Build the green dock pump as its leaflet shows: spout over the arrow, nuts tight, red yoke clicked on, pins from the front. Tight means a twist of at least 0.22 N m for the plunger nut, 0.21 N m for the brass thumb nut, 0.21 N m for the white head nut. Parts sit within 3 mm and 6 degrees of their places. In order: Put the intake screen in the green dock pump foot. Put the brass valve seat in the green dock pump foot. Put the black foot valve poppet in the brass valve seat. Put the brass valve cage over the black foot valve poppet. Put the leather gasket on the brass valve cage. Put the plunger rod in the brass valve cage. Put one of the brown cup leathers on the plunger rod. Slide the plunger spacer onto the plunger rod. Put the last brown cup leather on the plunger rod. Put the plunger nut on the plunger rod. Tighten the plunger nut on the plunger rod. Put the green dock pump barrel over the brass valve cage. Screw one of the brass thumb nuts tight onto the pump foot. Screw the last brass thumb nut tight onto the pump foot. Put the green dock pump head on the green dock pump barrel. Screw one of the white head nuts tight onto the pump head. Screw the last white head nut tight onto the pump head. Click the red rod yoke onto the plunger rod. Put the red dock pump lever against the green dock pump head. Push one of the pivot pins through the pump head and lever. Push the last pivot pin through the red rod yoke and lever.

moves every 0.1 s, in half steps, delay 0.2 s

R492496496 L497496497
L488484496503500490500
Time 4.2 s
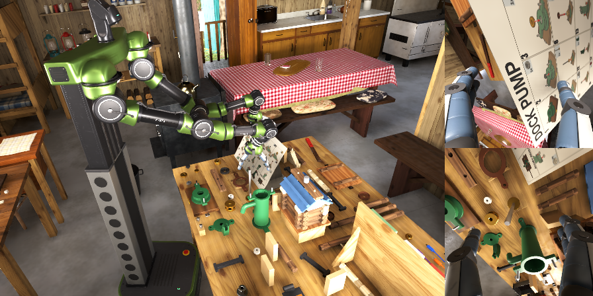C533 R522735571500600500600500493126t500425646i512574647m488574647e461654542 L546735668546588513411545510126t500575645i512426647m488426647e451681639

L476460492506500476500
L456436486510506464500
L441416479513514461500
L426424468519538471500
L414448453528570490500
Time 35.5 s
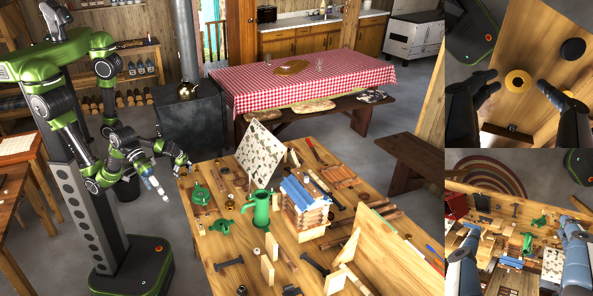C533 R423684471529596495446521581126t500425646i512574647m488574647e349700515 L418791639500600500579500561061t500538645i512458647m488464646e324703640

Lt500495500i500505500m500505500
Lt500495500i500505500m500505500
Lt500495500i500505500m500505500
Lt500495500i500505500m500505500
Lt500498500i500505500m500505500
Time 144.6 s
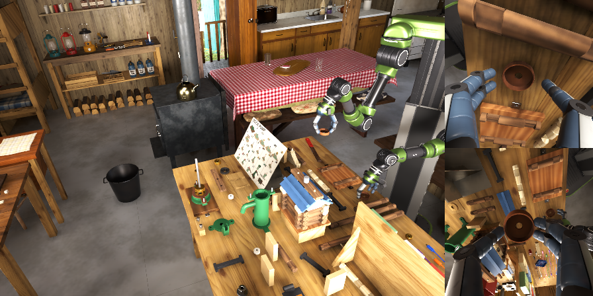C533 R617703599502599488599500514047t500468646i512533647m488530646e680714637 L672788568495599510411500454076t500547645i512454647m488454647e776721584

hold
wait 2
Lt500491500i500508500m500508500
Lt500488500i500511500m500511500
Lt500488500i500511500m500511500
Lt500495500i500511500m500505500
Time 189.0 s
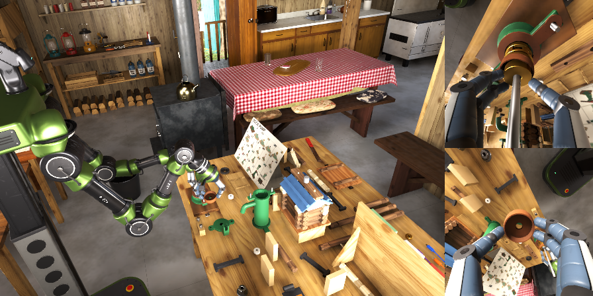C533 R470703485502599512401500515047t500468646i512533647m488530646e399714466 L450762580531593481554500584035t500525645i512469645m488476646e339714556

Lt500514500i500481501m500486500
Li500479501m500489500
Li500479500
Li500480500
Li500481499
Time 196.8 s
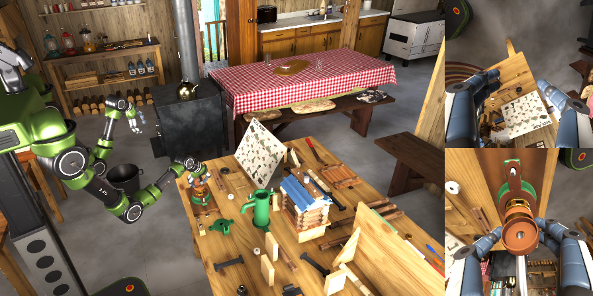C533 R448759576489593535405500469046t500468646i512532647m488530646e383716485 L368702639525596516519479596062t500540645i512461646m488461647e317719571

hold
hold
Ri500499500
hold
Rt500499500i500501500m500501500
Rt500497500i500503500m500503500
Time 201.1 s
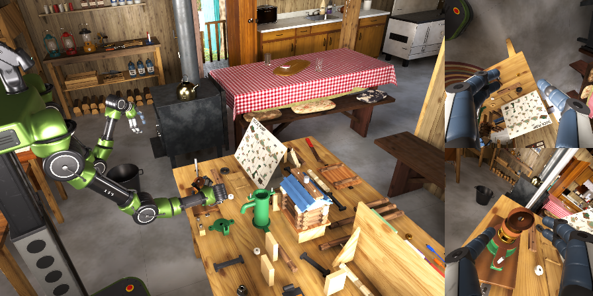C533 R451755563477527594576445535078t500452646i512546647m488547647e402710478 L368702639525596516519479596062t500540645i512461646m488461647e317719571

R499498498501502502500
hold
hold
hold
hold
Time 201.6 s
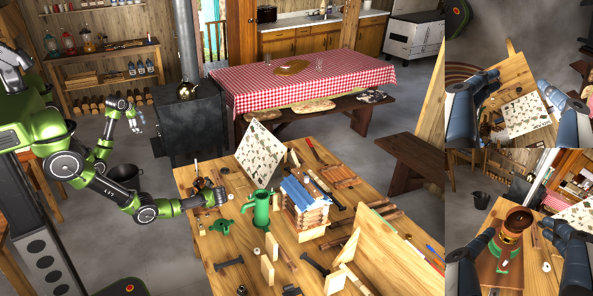C533 R451755563480526594582452531078t500452646i512546647m488547647e402710477 L368702639525596516519479596062t500540645i512461646m488461647e317719571

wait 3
R498498501
hold
hold
R494502517
R491504533499498498500
R489508545499496498500
R489508545
R491508538
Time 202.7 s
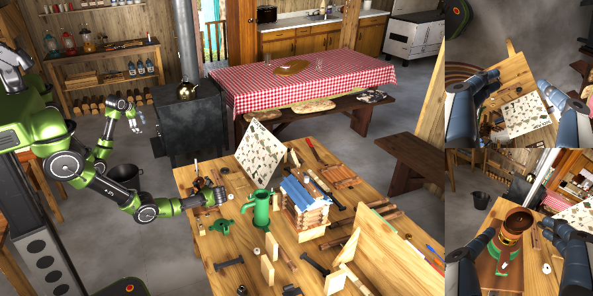C533 R451755565480526594582452531078t500452646i512546647m488547647e403709479 L368702639525596516519479596062t500540645i512461646m488461647e317719571

R490506531
R492504520
hold
hold
hold
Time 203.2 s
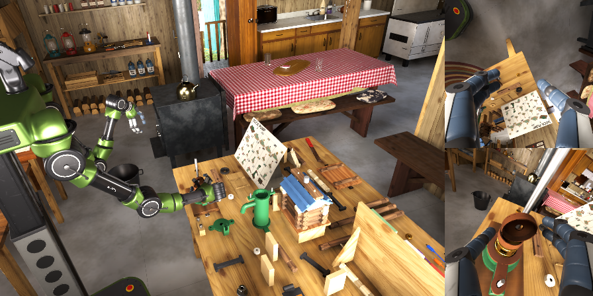C533 R449757573478526594581452532078t500452646i512546647m488547647e405707483 L368702639525596516519479596062t500540645i512461646m488461647e317719571

hold
Rt500507500i500492500m500492500
Rt500511500i500489500m500488500
Rt500511500i500489500m500488500
Rt500511500i500490500m500489500
Rt500503499i500497499m500497499
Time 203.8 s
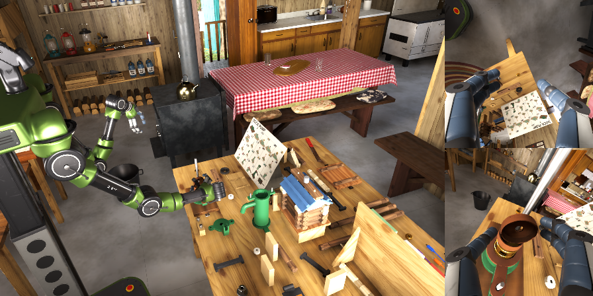C533 R449757574478526594581452532067t500457646i512541647m488541647e405706484 L368702639525596516519479596062t500540645i512461646m488461647e317719571

Rt500505499i500495499m500496499
Rt500509498i500493499m500494499
Ri500494499
Rt500510498i500492499m500492499
Rt500509499i500491499m500492499
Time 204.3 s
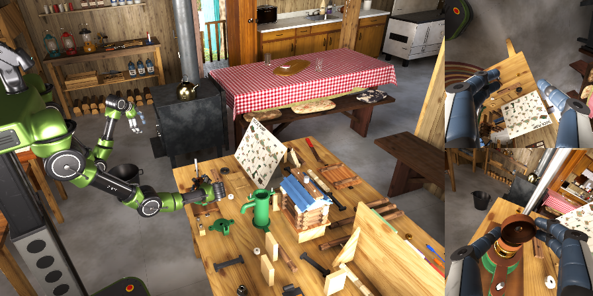C533 R449757574478526594581452532051t500465645i512533646m488533646e405706484 L368702639525596516519479596062t500540645i512461646m488461647e317719571

Rt500508499i500491499m500492499
Rt500508499i500492499m500492499
Rt500506499i500494499m500495499
Rt500503500i500497500m500497500
Rt500501500i500498500m500499500
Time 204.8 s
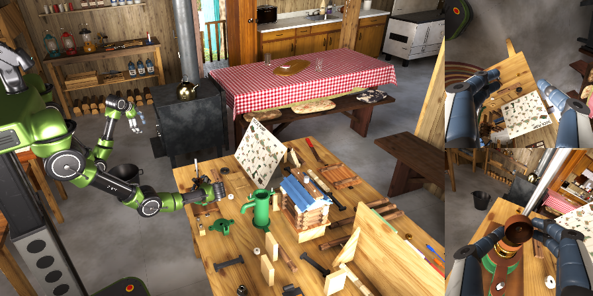C533 R449757574478526594581452532040t500471645i512528646m488528646e405706484 L368702639525596516519479596062t500540645i512461646m488461647e317719571

R500494496t500500501i500499500m500500501
R501484491i500499500
R504472482t500500499i500500499m500501500
R506458470t500500499i500501500
R513446461503496490500
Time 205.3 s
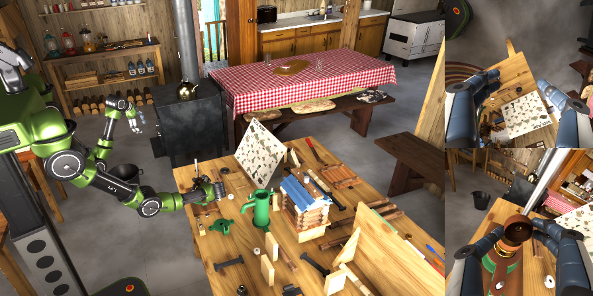C533 R449756573478526594581452532043t500469646i512529647m488529647e405706483 L368702639525596516519479596062t500540645i512461646m488461647e317719571

R517436455510486475500t500501500i500499500
R524430457517472453500t500502500i500498500m500499500
R525430463524456431500t500504500i500497500m500498500
R524430472524444414500m500497500
R518428480519436403500
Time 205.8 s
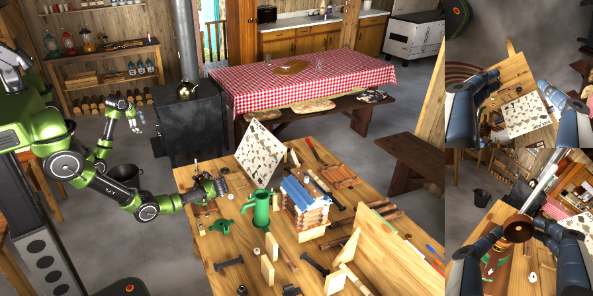C533 R452746566475525593570439536045t500468645i512531647m488530647e403709479 L368702639525596516519479596062t500540645i512461646m488461647e317719571

R514424491511432398500t500502499m500498499
R508420499502432397500t500501500
R504412511495432395500i500498500m500499500
R499406522491434395500
R493400533488436393500i500499499m500500501
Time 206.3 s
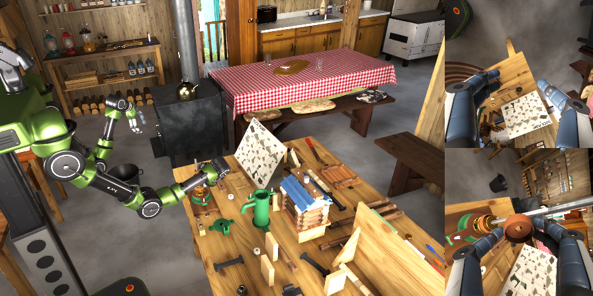C533 R455732563456539581501410544044t500468645i512530647m488529646e406707482 L368702639525596516519479596062t500540645i512461646m488461647e317719571

R486394542484438393500t500501500
R478390549482438394500
R471392554481440396500i500499500m500499499
R466402551479442403500
R464414547478446412500
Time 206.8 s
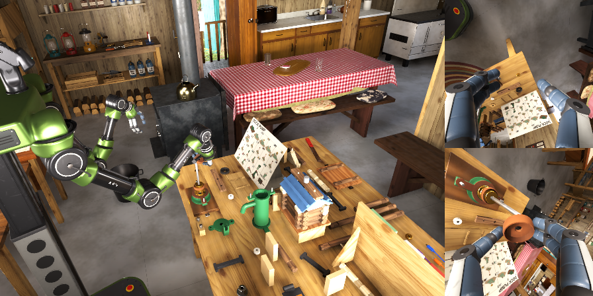C533 R454714570467575558427441535046t500467646i512530646m488530647e403704492 L368702639525596516519479596062t500540645i512461646m488461647e317719571

R466430540479454427500
R471446532481460439500t500502500i500498500
R478462521486472456500t500503500
R487478511490482474500t500503499
hold
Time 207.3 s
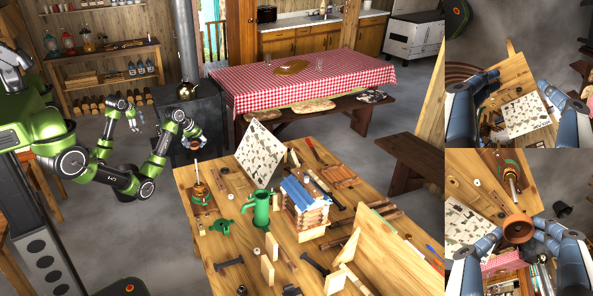C533 R448699578496592540401492509046t500467646i512531647m488530646e394702503 L368702639525596516519479596062t500540645i512461646m488461647e317719571

hold
Rt500501500
R499498496t500502500i500497499
Rm500498500
hold
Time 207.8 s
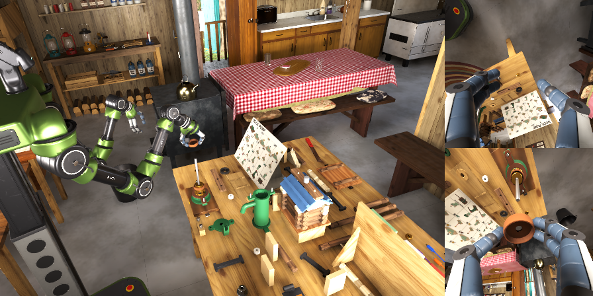C533 R448698579502593537400500504046t500468645i512531647m488530646e392702505 L368702639525596516519479596062t500540645i512461646m488461647e317719571

hold
Ri500498500m500499500
Rt500502500
hold
Rt500501500
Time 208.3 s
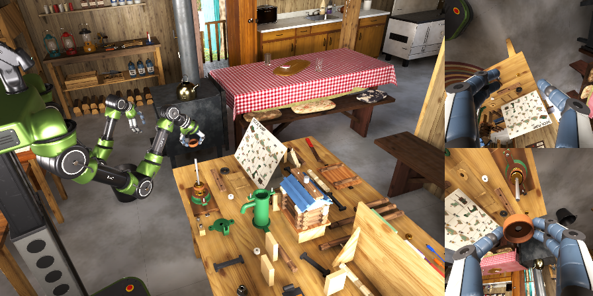C533 R447698579502593537400500504045t500468646i512530647m488530647e392702505 L368702639525596516519479596062t500540645i512461646m488461647e317719571

Ri500499500
R499498496
hold
hold
Rm500499500
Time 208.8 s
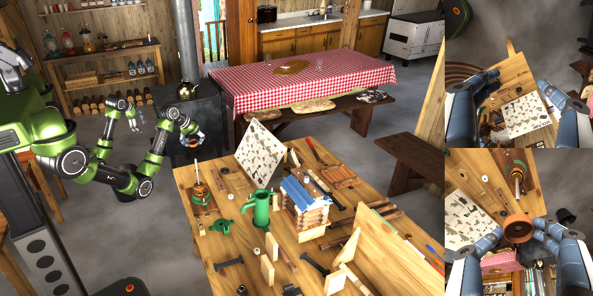C533 R447698579501593537400500504046t500467646i512531647m488530647e392702505 L368702639525596516519479596062t500540645i512461646m488461647e317719571

Rm500499500
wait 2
R499530496501500504500
R499558496500500506500
R498580494501500508500
R499582496
R499578496
